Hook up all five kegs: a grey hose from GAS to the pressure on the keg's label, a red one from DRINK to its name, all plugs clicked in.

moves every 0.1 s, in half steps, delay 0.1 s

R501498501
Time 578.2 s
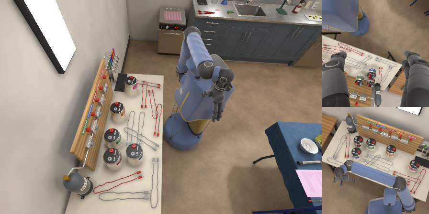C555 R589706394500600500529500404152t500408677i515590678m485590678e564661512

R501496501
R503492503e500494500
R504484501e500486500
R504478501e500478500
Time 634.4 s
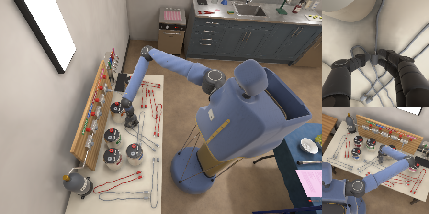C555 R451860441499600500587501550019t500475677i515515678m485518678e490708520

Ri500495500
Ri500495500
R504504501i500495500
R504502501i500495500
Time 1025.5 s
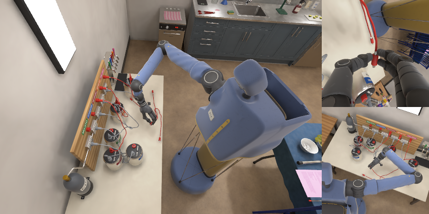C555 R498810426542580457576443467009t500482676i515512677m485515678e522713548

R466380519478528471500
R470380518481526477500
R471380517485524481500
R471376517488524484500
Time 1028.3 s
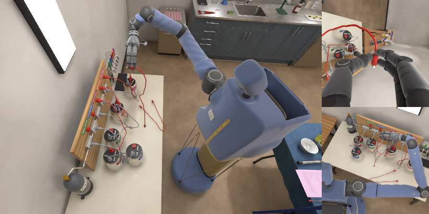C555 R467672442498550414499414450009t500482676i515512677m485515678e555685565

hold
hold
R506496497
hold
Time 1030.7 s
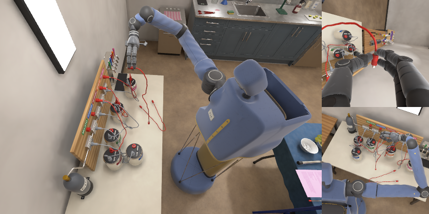C555 R467672442498550414499414450009t500482676i515512677m485515678e555685565

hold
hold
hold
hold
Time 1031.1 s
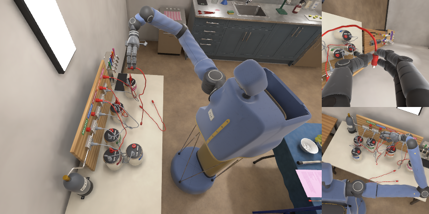C555 R467672442498550414499414450009t500482676i515512677m485515678e555685565

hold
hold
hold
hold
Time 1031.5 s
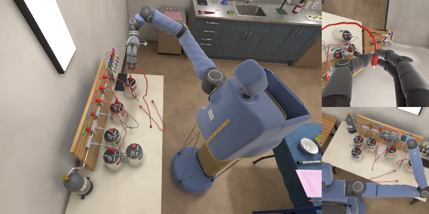C555 R467672442498550414499414450009t500482676i515512677m485515678e555685565

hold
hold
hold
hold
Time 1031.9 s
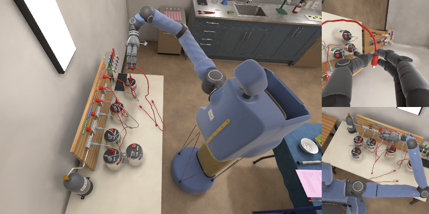C555 R467672442498550414499414450009t500482676i515512677m485515678e555685565

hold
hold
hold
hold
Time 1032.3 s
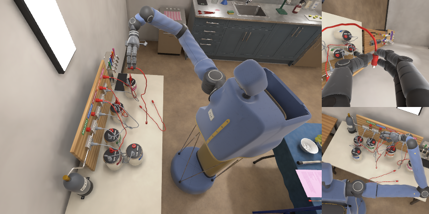C555 R467672442498550414499414450009t500482676i515512677m485515678e555685565

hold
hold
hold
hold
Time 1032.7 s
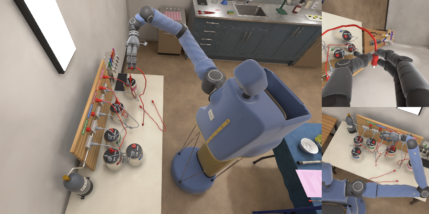C555 R467672442498550414499414450009t500482676i515512677m485515678e555685565

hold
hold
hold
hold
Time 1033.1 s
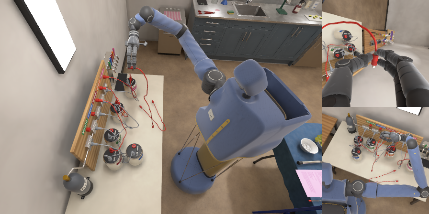C555 R467672442498550414499414450009t500482676i515512677m485515678e555685565

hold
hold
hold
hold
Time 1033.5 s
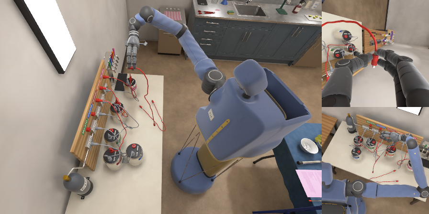C555 R467672442498550414499414450009t500482676i515512677m485515678e555685565

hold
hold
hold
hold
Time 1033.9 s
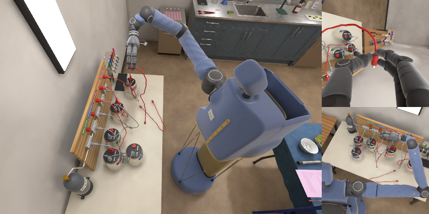C555 R467672442498550414499414450009t500482676i515512677m485515678e555685565

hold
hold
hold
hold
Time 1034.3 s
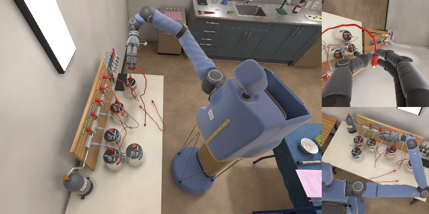C555 R467672442498550414499414450009t500482676i515512677m485515678e555685565

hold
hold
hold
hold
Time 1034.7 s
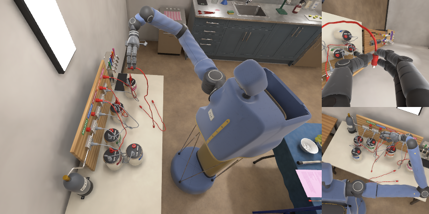C555 R467672442498550414499414450009t500482676i515512677m485515678e555685565

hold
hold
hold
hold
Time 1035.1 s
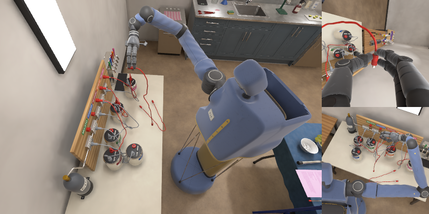C555 R467672442498550414499414450009t500482676i515512677m485515678e555685565

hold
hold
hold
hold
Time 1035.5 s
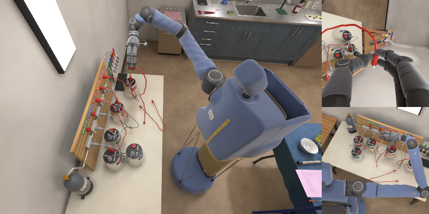C555 R467672442498550414499414450009t500482676i515512677m485515678e555685565

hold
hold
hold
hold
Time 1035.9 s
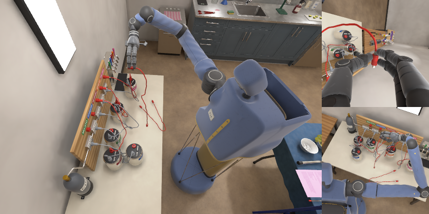C555 R467672442498550414499414450009t500482676i515512677m485515678e555685565

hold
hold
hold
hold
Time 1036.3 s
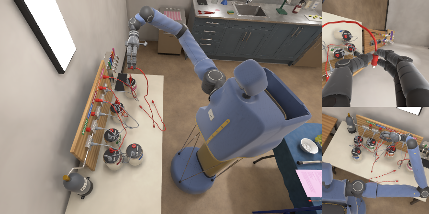C555 R467672442498550414499414450009t500482676i515512677m485515678e555685565

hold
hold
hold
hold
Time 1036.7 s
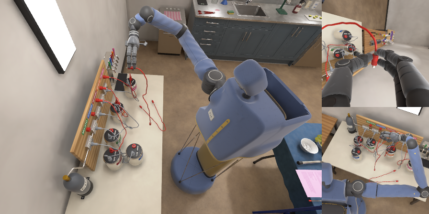C555 R467672442498550414499414450009t500482676i515512677m485515678e555685565

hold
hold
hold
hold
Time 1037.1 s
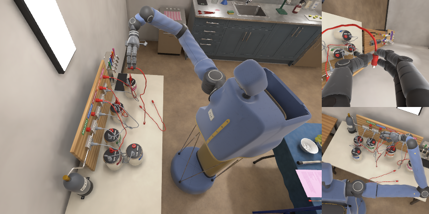C555 R467672442498550414499414450009t500482676i515512677m485515678e555685565

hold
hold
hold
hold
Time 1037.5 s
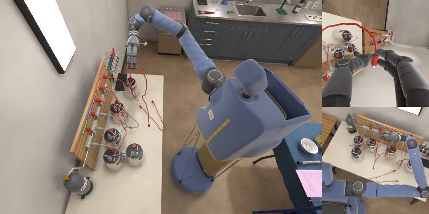C555 R467672442498550414499414450009t500482676i515512677m485515678e555685565

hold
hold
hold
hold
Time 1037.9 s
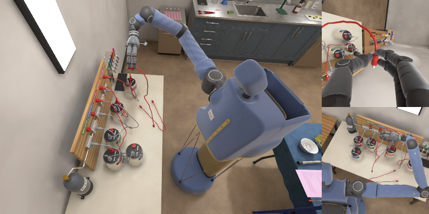C555 R467672442498550414499414450009t500482676i515512677m485515678e555685565

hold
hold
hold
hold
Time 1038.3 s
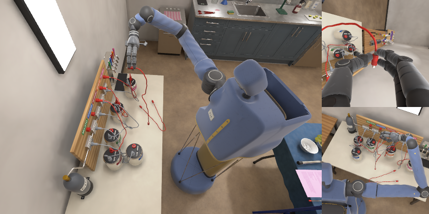C555 R467672442498550414499414450009t500482676i515512677m485515678e555685565

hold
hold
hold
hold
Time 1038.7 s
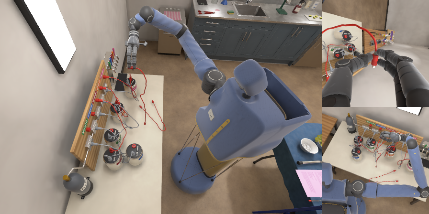C555 R467672442498550414499414450009t500482676i515512677m485515678e555685565

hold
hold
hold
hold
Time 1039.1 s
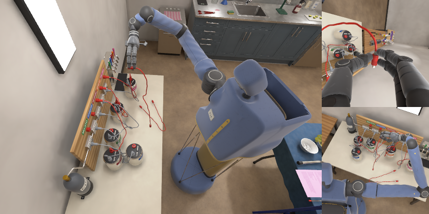C555 R467672442498550414499414450009t500482676i515512677m485515678e555685565

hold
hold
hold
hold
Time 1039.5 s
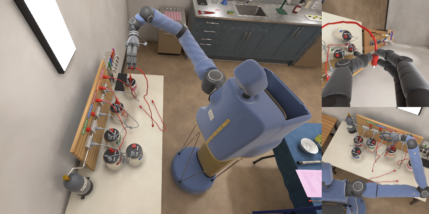C555 R467672442498550414499414450009t500482676i515512677m485515678e555685565

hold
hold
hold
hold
